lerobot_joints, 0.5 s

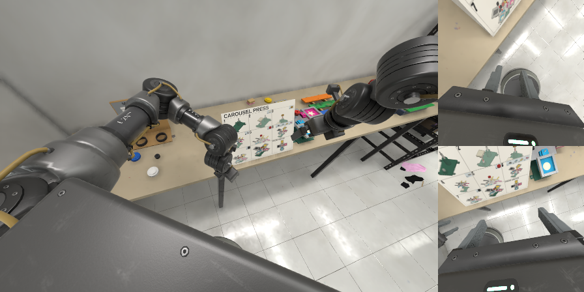R joints 117 26 -110 116 -66 -8 -35, 564 -158 354, 44 10 -89, 51 -84 16, 110. L joints 81 17 -108 121 -72 -36 -14, 431 90 123, 28 -12 -95, -42 -91 -1, 38. Torso joints 888. Base. Head 20 52. Camera 122 22 727, 58 21 -78, 34 -94 0
{"right_j1.pos": 116.7, "right_j2.pos": 26.3, "right_j3.pos": -110.4, "right_j4.pos": 116.1, "right_j5.pos": -66.1, "right_j6.pos": -8.3, "right_j7.pos": -34.5, "right_grip.pos": 100, "left_j1.pos": 81.2, "left_j2.pos": 16.6, "left_j3.pos": -108.4, "left_j4.pos": 120.9, "left_j5.pos": -72.1, "left_j6.pos": -35.8, "left_j7.pos": -13.6, "left_grip.pos": 34, "t1.pos": 888.2, "forward.pos": 0.0, "left.pos": 0.0, "turn_left.pos": 0.0, "pan.pos": 20.1, "tilt.pos": 51.7}

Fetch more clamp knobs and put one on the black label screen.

{"right_j1.pos": 116.7, "right_j2.pos": 25.7, "right_j3.pos": -110.3, "right_j4.pos": 115.8, "right_j5.pos": -66.3, "right_j6.pos": -8.2, "right_j7.pos": -34.2, "right_grip.pos": 100, "left_j1.pos": 81.1, "left_j2.pos": 17.2, "left_j3.pos": -108.4, "left_j4.pos": 121.2, "left_j5.pos": -72.0, "left_j6.pos": -36.0, "left_j7.pos": -13.9, "left_grip.pos": 34, "t1.pos": 888.2, "forward.pos": 35.4, "left.pos": 3.4, "turn_left.pos": 11.6, "pan.pos": 19.9, "tilt.pos": 51.7}
